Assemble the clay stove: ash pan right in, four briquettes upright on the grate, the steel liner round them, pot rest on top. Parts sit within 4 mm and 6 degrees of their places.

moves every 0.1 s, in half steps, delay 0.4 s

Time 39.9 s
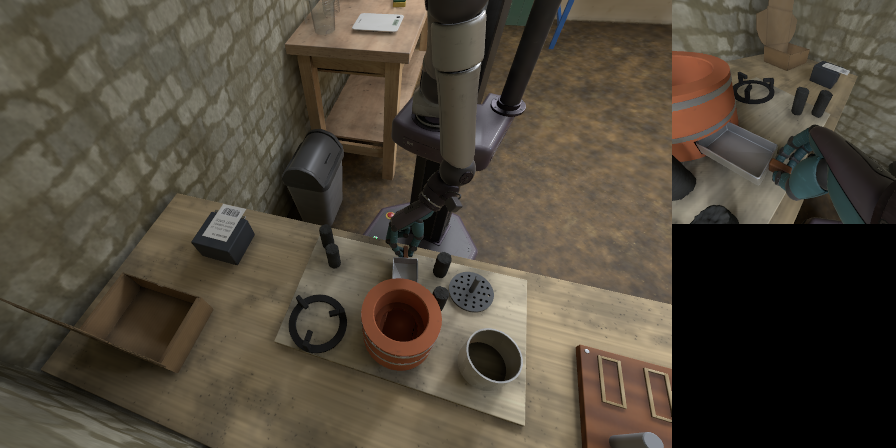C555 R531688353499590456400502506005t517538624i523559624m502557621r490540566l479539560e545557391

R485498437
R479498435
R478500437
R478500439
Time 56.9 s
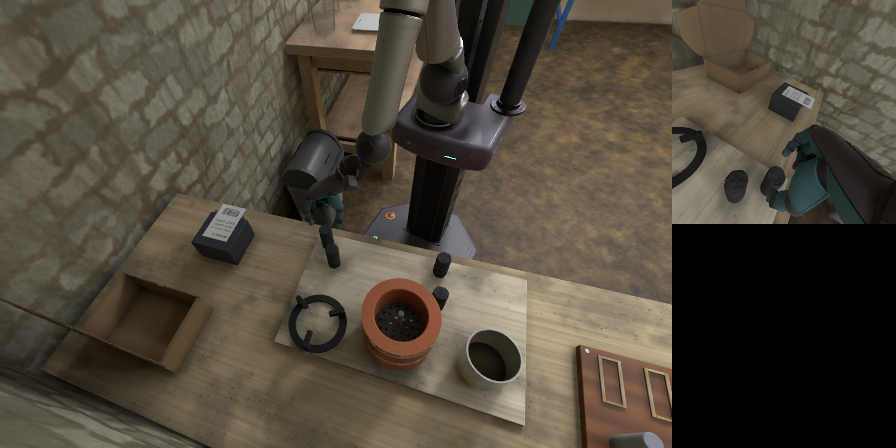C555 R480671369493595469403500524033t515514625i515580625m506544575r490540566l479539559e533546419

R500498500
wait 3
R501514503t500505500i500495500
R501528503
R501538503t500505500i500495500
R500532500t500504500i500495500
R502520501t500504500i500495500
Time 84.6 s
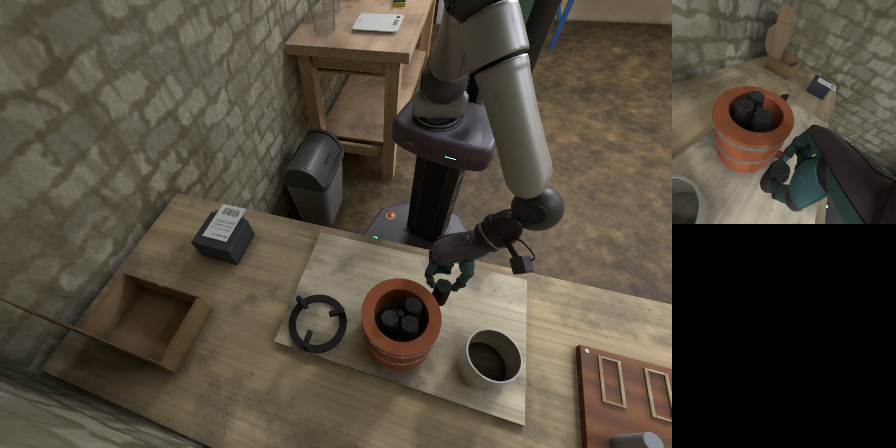C555 R544662322495597475402500518016t515524624i516567626m506544565r490541557l479540553e552554394

R491382499500464500500
R465410491500464500500
R436448481500464500500
R409492470500466500500
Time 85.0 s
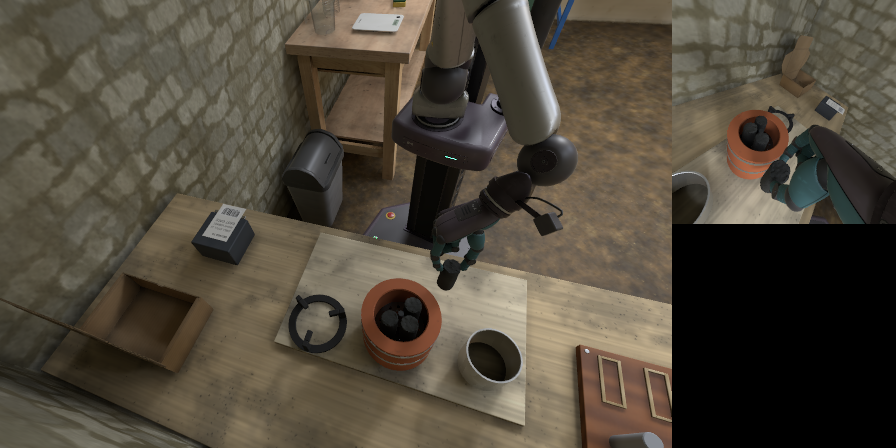C555 R544641322501597475400500498017t515524624i516567626m506545563r490542556l478541552e552545411

R398524465500466500500
R400540466500468500500
R409542470498470499500
R428534478497478501500
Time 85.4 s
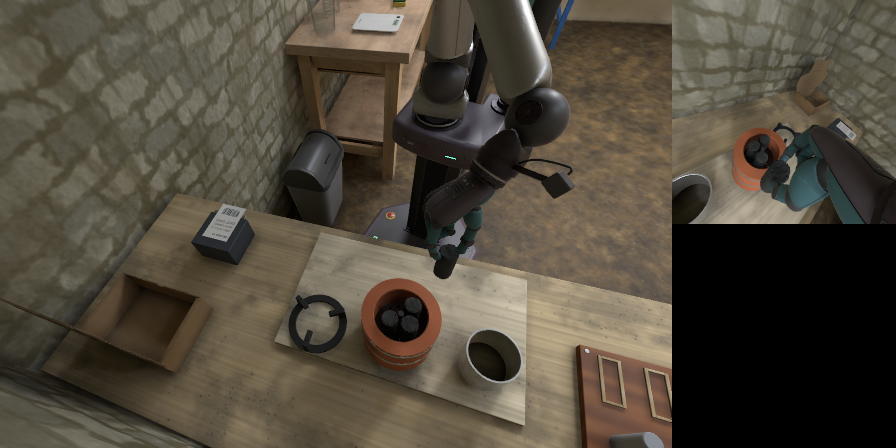C555 R536630319506597476403500476017t515524624i516567626m506545563r490542556l478541552e550542420

R450524485497484501500
R473512494t502515497r500501499l500501499
hold
hold
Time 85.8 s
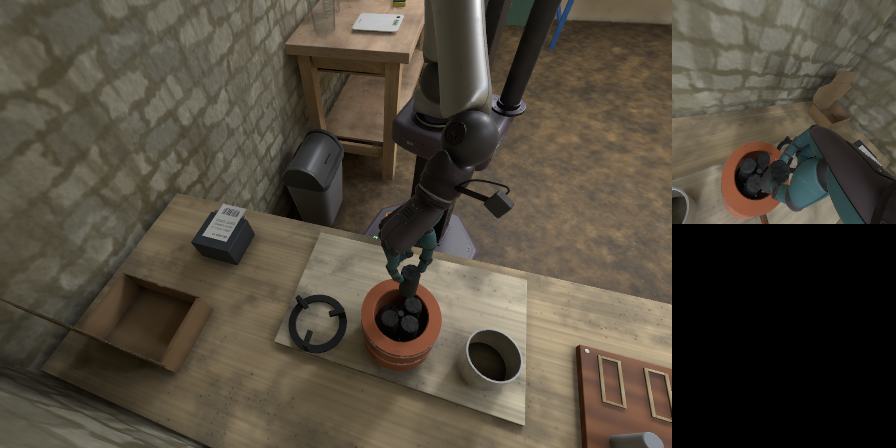C555 R520637312511597477409501459017t515524624i516567626m506545563r490542556l478541552e543545416

hold
hold
hold
R499520504
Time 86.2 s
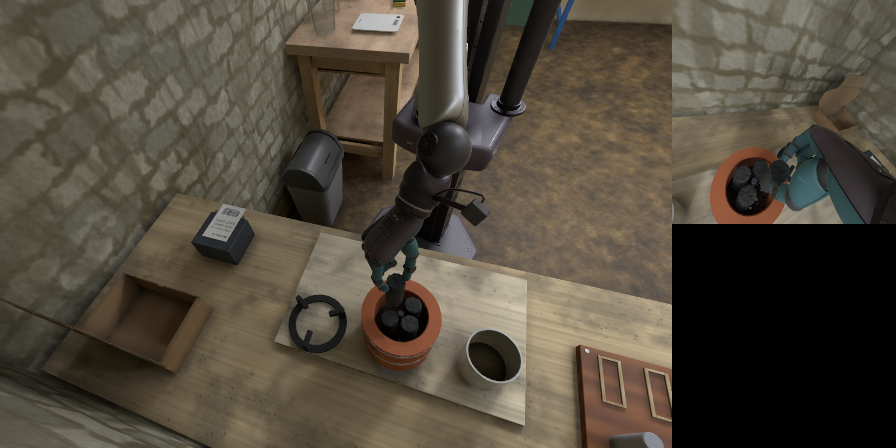C555 R516638311511597477410500456017t516524625i516567626m506545563r490543556l478542551e541545415

R501540506
R501566506
R502574504
R501578503e500520454
R501574503e503520453
R499558504
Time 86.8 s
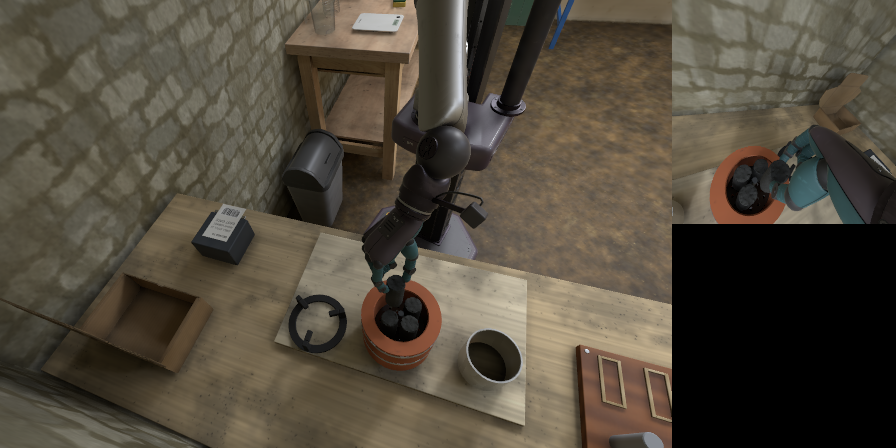C555 R516643312511597477410500456017t516524625i516567626m506545563r490543556l478542551e540546412

R499540504
hold
R499508504
hold
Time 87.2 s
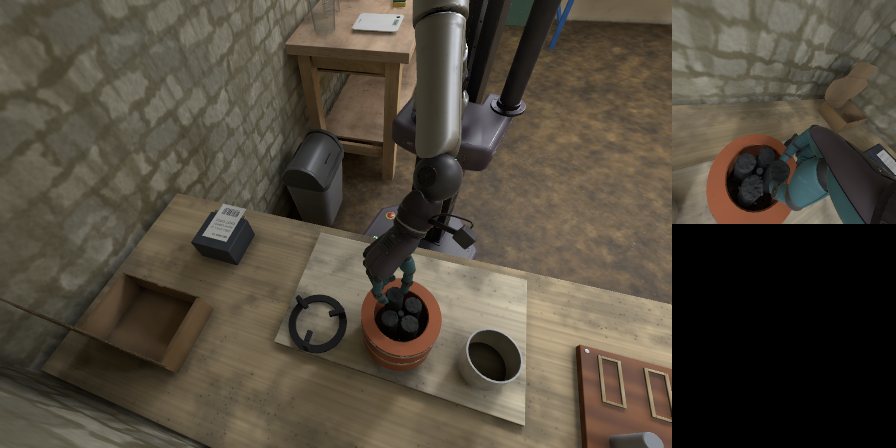C555 R517656312511597477410500456017t516524625i516567626m506545563r490543556l478542551e540550405

hold
hold
Rt502512497i501488497
R499500502t500504499i500496499
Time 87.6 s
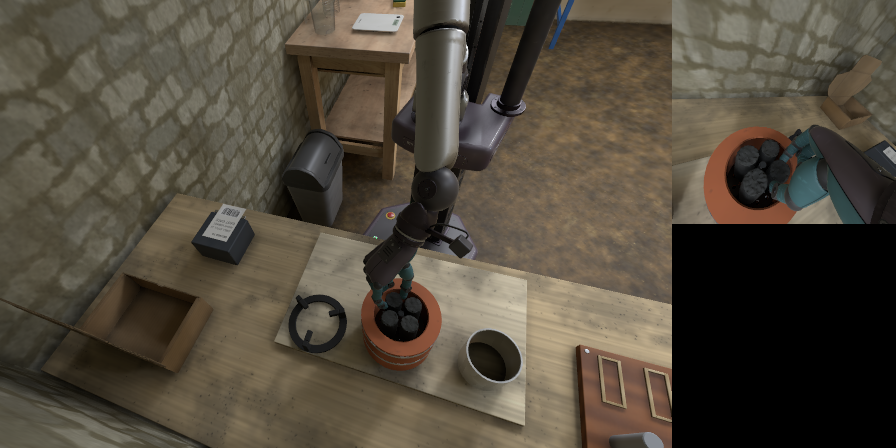C555 R517660312511597477410500456017t516524625i516567626m506545563r490543556l478542551e540551403

Rt500499500i500501500
R499498502t500497500i501503500
R501488503t500495500i501505500
R502474501500502500500t499493500i500509500m500499505r500499504l501498504
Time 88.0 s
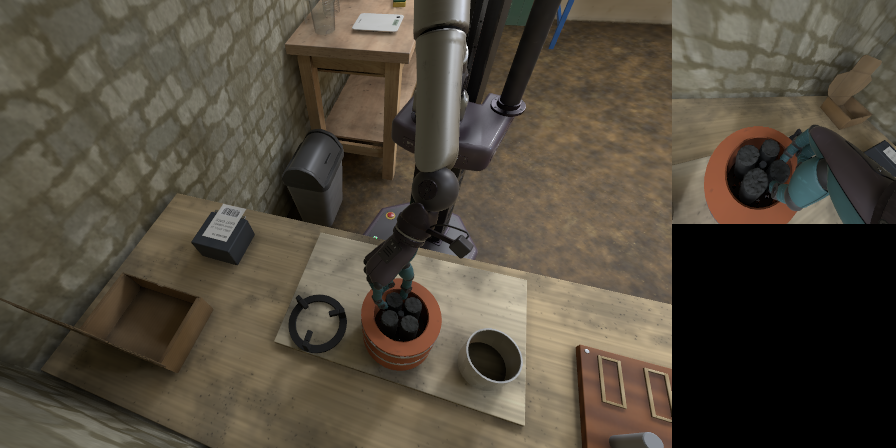C555 R517660312511597477410500456017t516523624i515567626m506545563r490543556l478542551e540551403

R512456496500506500500t499496500i499506500m500498507r500499503l500499503
R528448487500510500500m500499509r500498506l501498506
R558458472500512500500t500501500m500500506r500499504l500499503
R584480458500512500500m500501504l500500503
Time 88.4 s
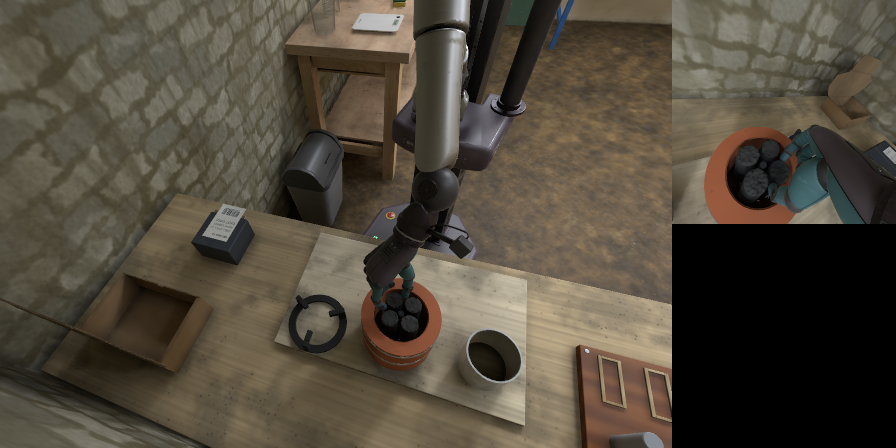C555 R517659312511597477410500456025t516518625i516573626m506544564r490542557l478541552e540550404

R602504449502512501500r500500502l500500502
R605516448502514501500r500500502
R604524447500514500500m500500501r500500502
R602530449500514500500r500500502l501500501e542542427
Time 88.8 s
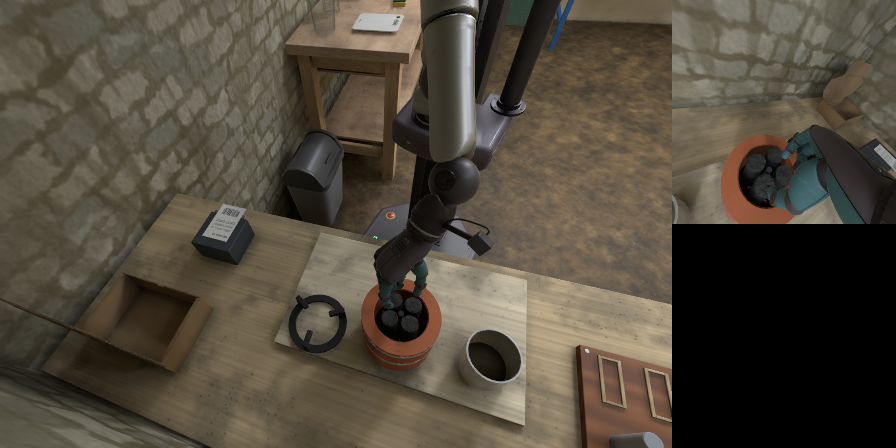C555 R525652307510597477407500462027t515517625i515576626m506543573r490541562l478540557e543550403

R602534449500514500500e548550426
R599540451500514500500e551554426
R590546457500512500500r500500501e547558430
R575550464500512500500
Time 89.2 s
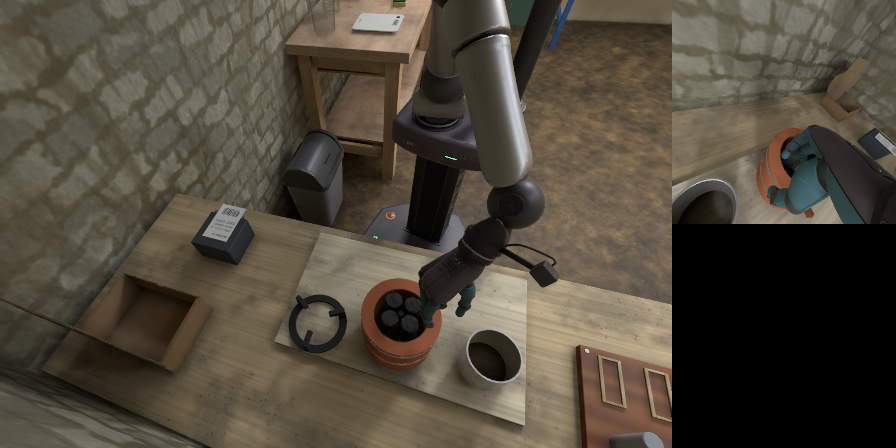C555 R543656297507597477405500470027t515517625i515576626m506543574r490541565l478539559e548556392

R550546476
R529538486500506500500
R509522497
R504510501498502499500
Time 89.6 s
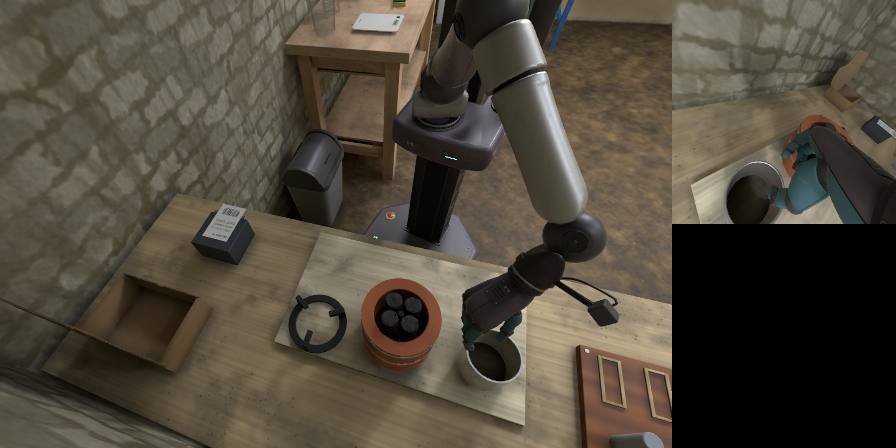C555 R559664289505597477403500477027t515517625i515576626m506543574r490541566l479540559e557565379

hold
hold
R498498503
hold
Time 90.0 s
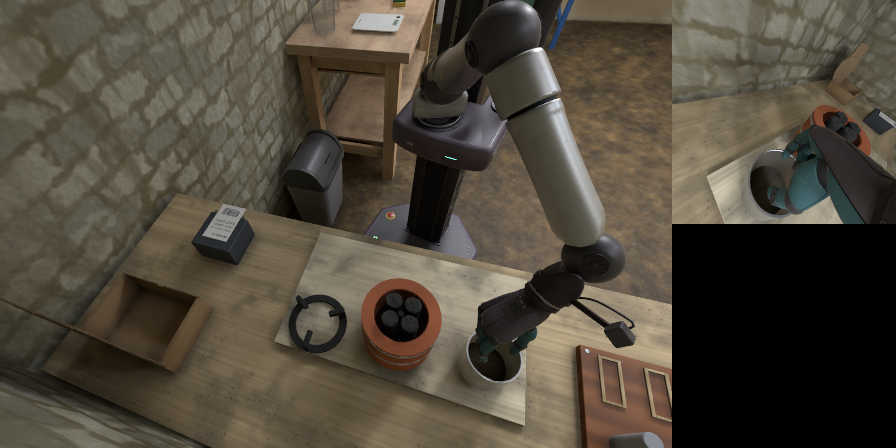C555 R563669287504597477402500480027t515517625i515576626m506543574r490541566l479540559e559570375

Rt500494501i500509500m500501505r500500501
Rt499476500i501527496m499510522r499501515l500499507
Rt500459491i504541488m497544539r497523541l499505528
Rt499457483i505538485m498577529r494565544l495538545
Rt499470482i504527485m500575508r498580523l490579522
Rt500485489m499545493r501565497l491575497
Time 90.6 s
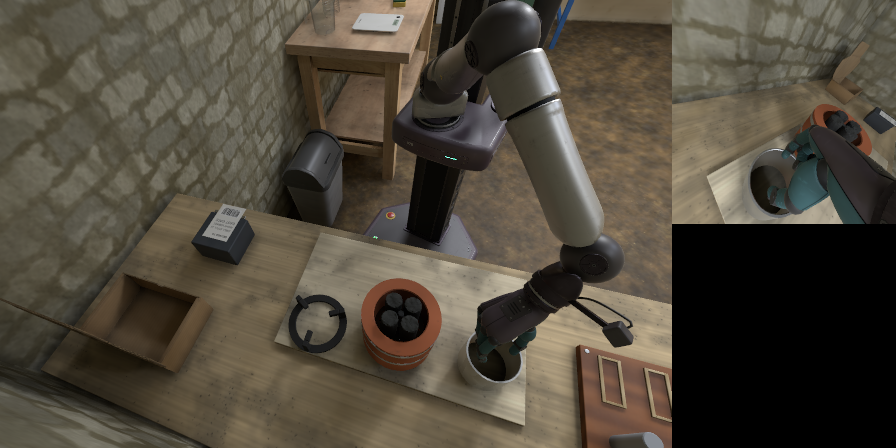C555 R563669287505597476402500480034t515514625i515582626m506544578r490540567l479539559e559570375

Rm500516494l495546479
Rt501498498r501512493l500515486
R501500503t500504503i500494505m500495505r500495505l503495505
R501514503t500512509i500488510m500488510r500489509
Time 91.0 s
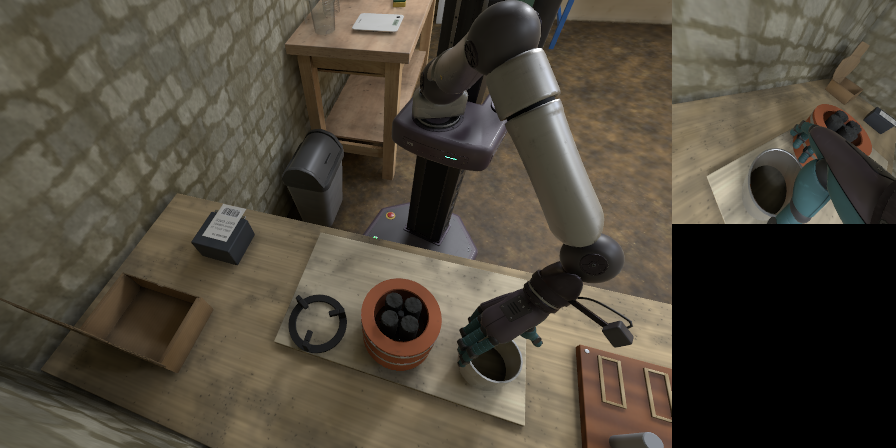C555 R563669287505597476402500480096t514467610i520627609m504622612r486610614l471597604e559570375

R501528503i500488510m500487510r500489509l502491509
R498536503t500510507i500488509m500487509r500488508l501495504
R498534503t500506504i500494505m500494504r500495503l501495504
R498522503t500504502i500493504m500494503r500495503l500495503
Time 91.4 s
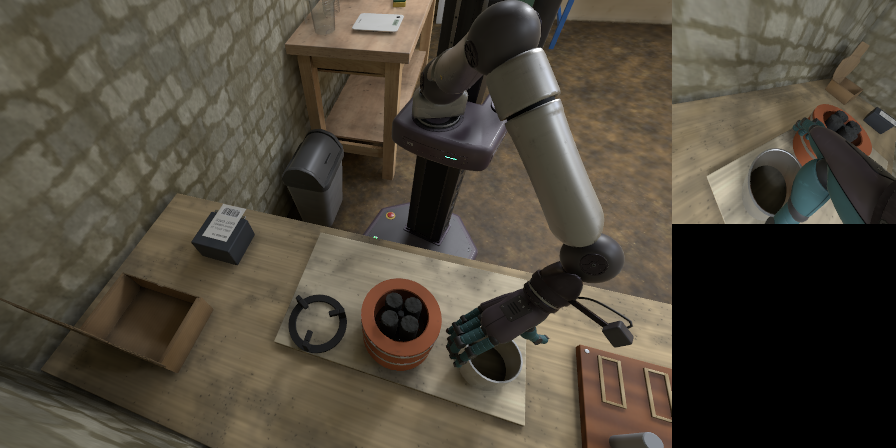C555 R563669287505597476402500480096t515466609i521627610m504627612r488626609l470619590e559570375

R501510503t500504502
Rt500505502r500498502l500498501
Rt500505501i500494502m500496501
Rt500495497i501500500m500500501
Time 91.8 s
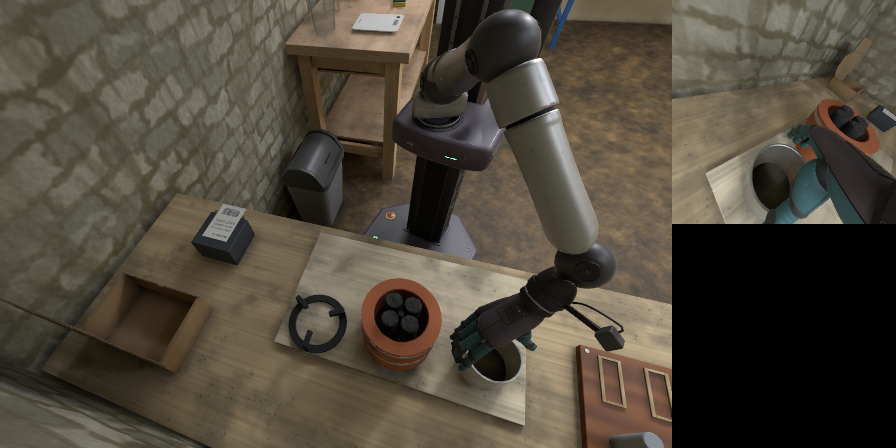C555 R563675287505597476402500480096t515478618i521614620m504613622r488613618l472611598e560573373

Rt502496500i500492503m500491502r500493502
Rt501507504i500485504m500482502r499484504
Rt499515505i500482504m500482501r499482504
Rt498522505i500499501m500501501r500483502
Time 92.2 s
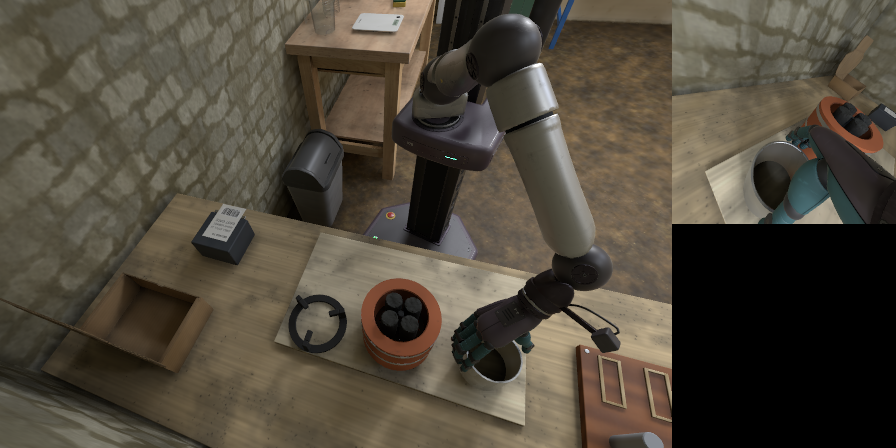C555 R563676287505597476402500480096t515484620i521607623m504609623r488611620l472608599e560573373

Rt496524503i500495500m500490500r500488500
Rt494530502i500489501m500482499r500490499
Rt493536501i501488502m500481499r501486500
Rt493544500r501486500
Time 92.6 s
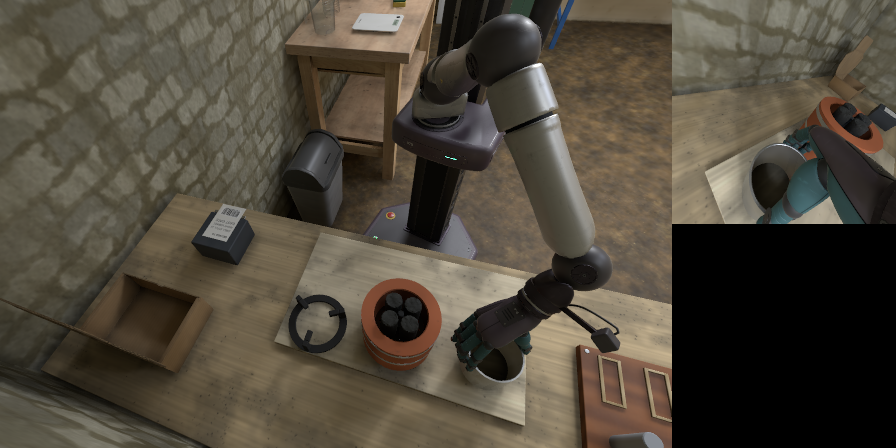C555 R563676287505597476402500480096t515485622i521596626m504597625r487594624l472608599e560573373

R498498503t493545499i500490502
Rr502485500
Rr502484500
hold
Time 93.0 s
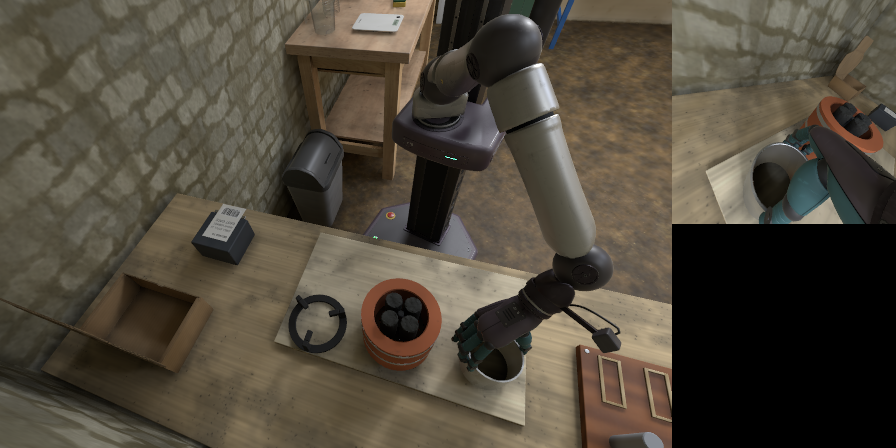C555 R563676287505597476402500480094t514490623i522598626m504598625r486594623l472608599e560573373

hold
hold
R503484502
R503464502
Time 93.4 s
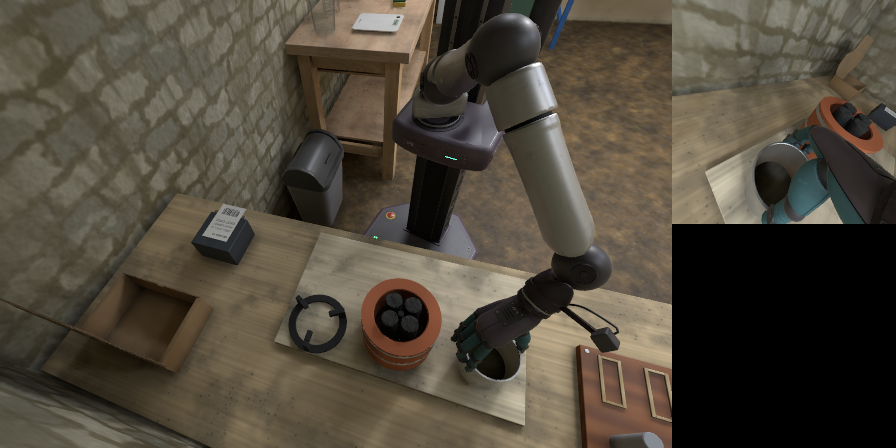C555 R563676287505597476402501480094t511492623i522600625m503601625r486597623l472608599e559573373

R501430503
R492404504
R484384509
R477376513e486450549
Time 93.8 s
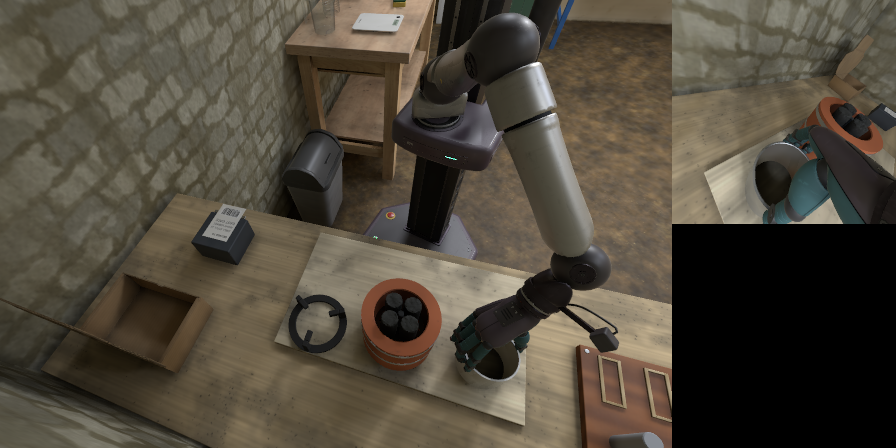C555 R563675287505597477402501480093t510492623i522600625m503601625r486597623l472608599e559572373

R463378519e485448555
R450386524
R431400531
R413416535
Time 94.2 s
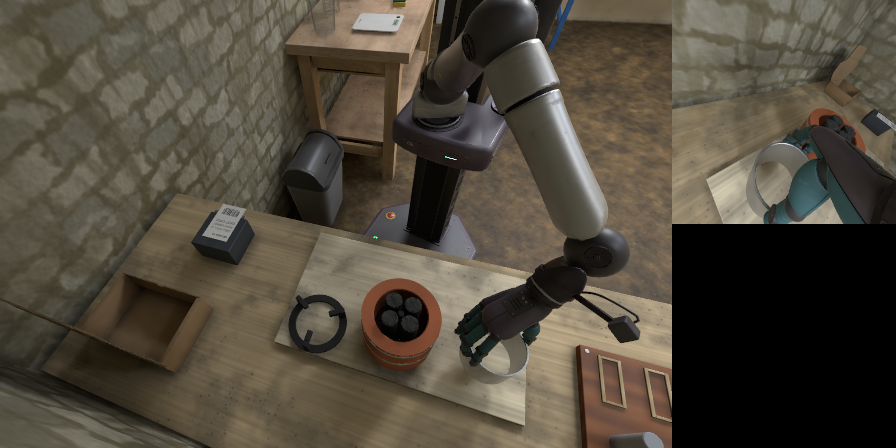C555 R562659287505597476402500480093t509492623i522600625m503601625r486597623l472608599e557564381

R399440542
R391458547
R389474550
R390482548
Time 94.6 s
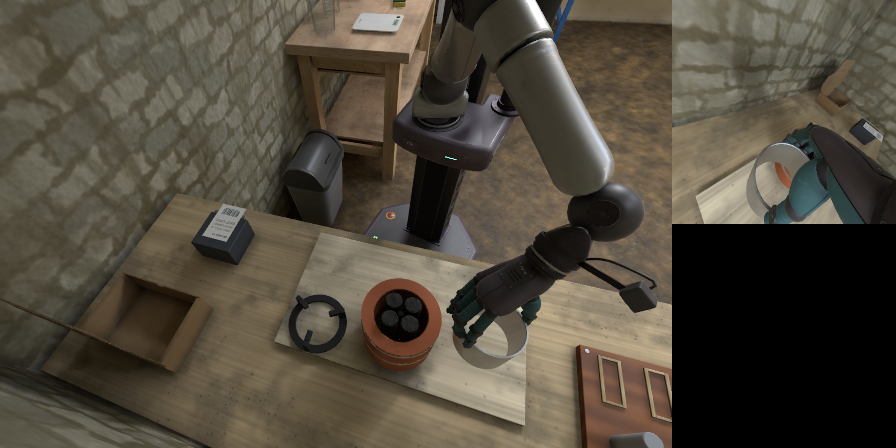C555 R553641291505597476402500480094t508492623i522600625m503601625r486597623l472608599e552555392

R400494544502500501500
R418504536
R448512523
R474518514
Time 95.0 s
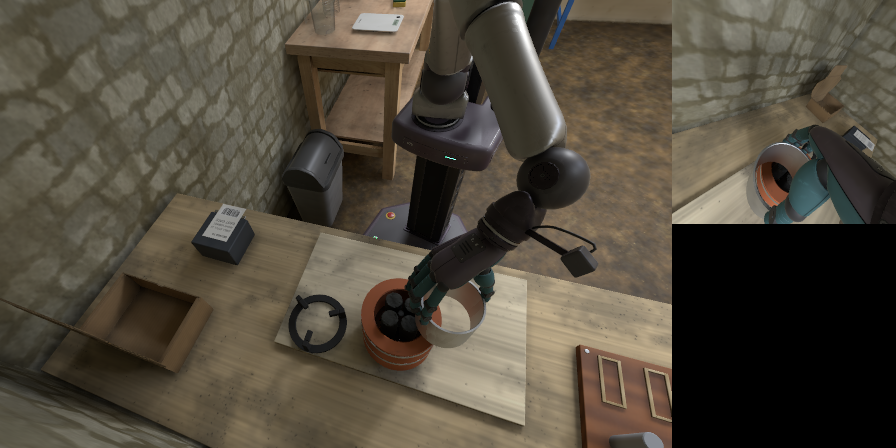C555 R534634299505597476402500480093t508492623i522600625m503601625r486597623l472608599e546550402

R494512505
hold
R499498504
hold
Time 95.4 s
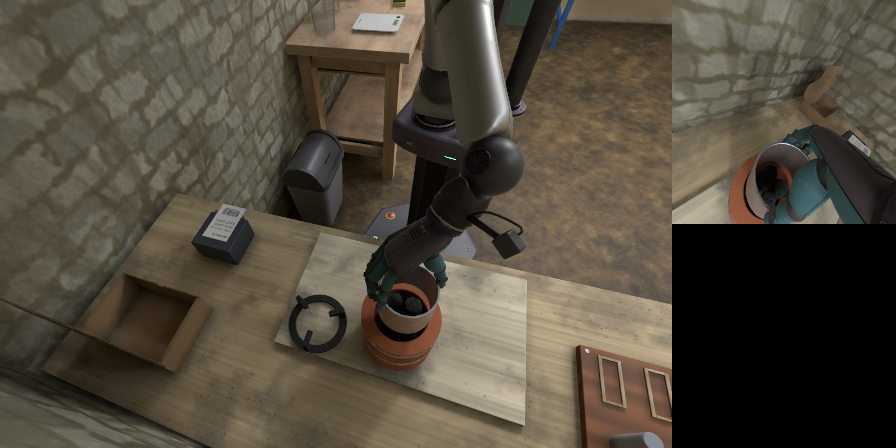C555 R520635304505597477402500480093t508492623i522600625m503601625r486597623l472608599e543549405

hold
R500512500497500498500
R501528498496500495500
R501546498496500495500e499510480
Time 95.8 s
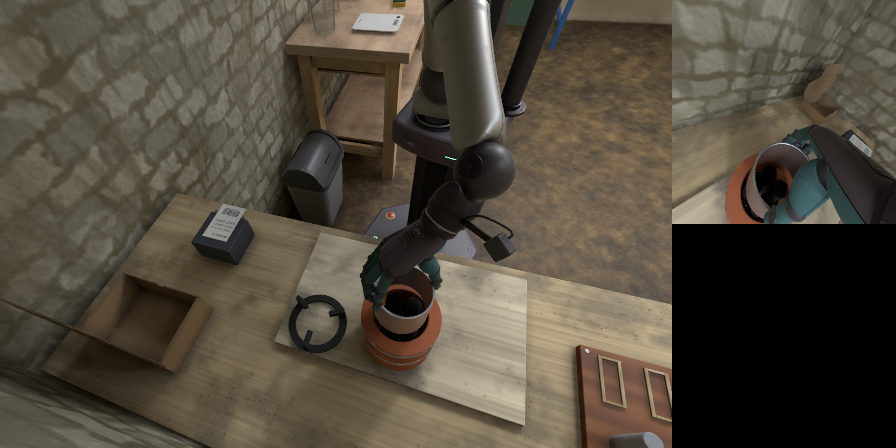C555 R520637304505597477402500480093t509492623i522600625m503601625r486597623l472608599e543549405

R499552502
R501556503
R499556504
R499554502
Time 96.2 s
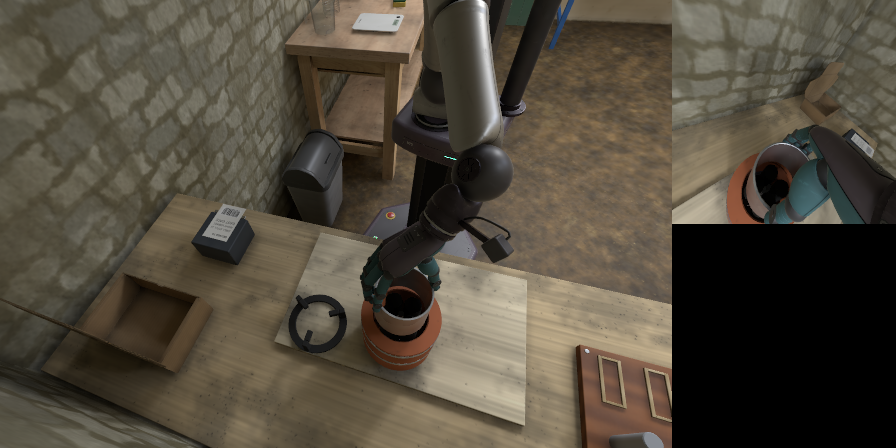C555 R520640304506597475402501480093t509492623i522600625m503601625r486597623l472608599e543550403

R498552503
R499542504
R499530504
R501512503
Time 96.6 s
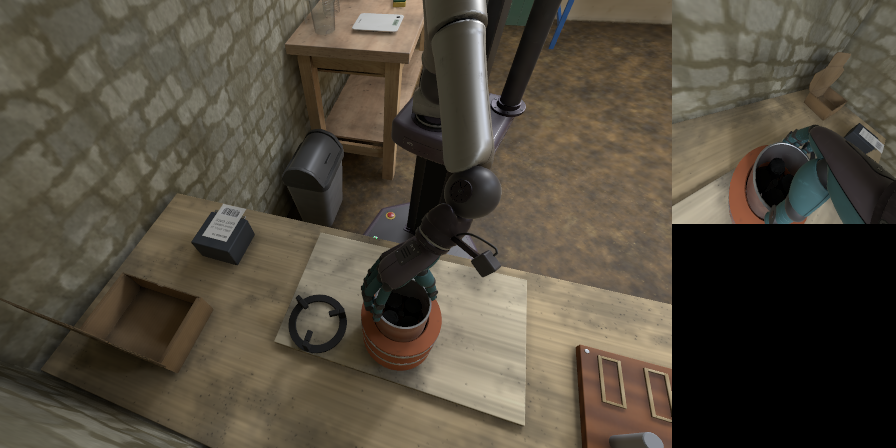C555 R520651303507597475402502480094t508492623i522600625m503601625r486597623l472608599e542553398

hold
hold
R501500503t504531502i499491502m501484500r501489501
R501502503t501510502i500497501m500495501r501495501
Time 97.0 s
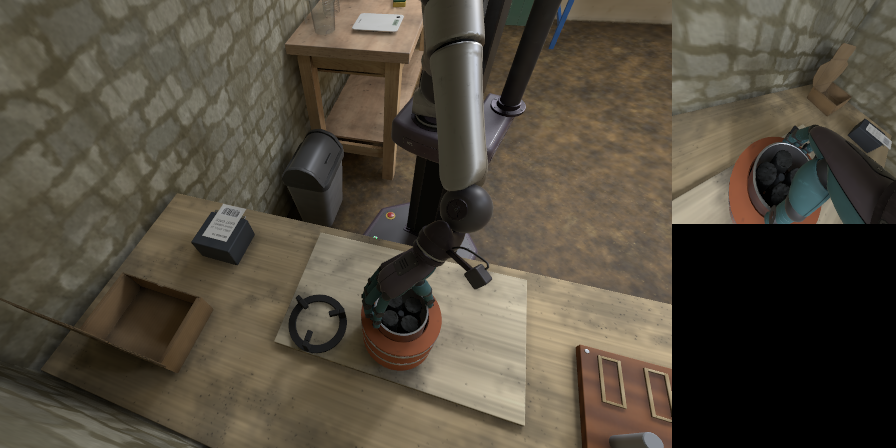C555 R520658304507597475402502480093t508492623i522600625m503601625r486597623l472608599e542555395

Rt499499500i500501500m500501500r500501500l500501499
R498500503t497497500i500503500m500503500r500504500l500503498
Rt497496499i500504499m500505499r500504500l500505496
R498498503t501488495i499512493m500515493r501516494l500510492
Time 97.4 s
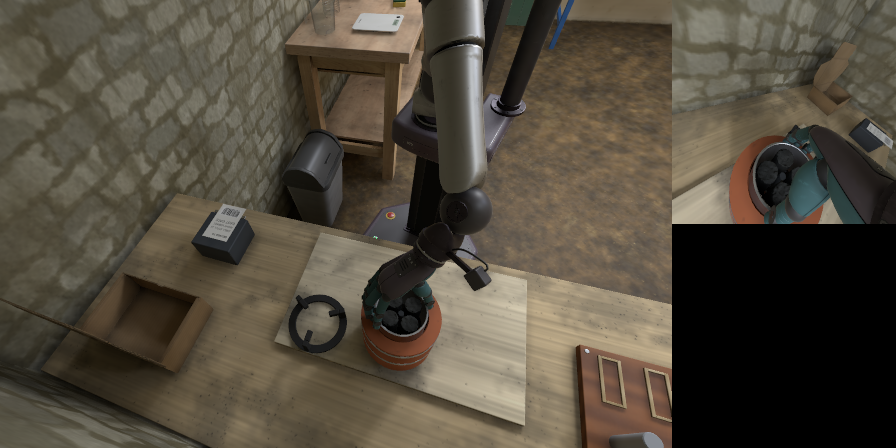C555 R520659303507597475402502480094t511492623i522601625m503601625r486597623l472608599e542555395

R499488504t505487493i499512493m500511495r501513495l500507494
R498474503t505492496i499508495m501507497r501511495l500502499
R486458507t504500499l500496504
R470452509
